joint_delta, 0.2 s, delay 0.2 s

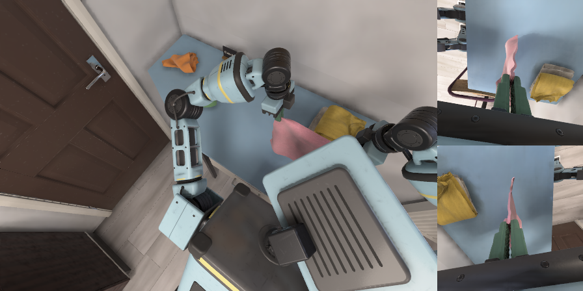R joints 146 22 -74 86 116 -103 -17, 482 -56 1125, 0 21 -98, -100 0 0, 5. L joints 150 41 -80 93 120 -105 -28, 478 182 1126, 1 -21 -98, 100 1 1, 4. Torso joints 324. Base. Camera 109 86 1746, 25 30 -92, 58 -81 -10

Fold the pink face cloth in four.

R500500500500500500500501 L500500500500500500501501 B500500500
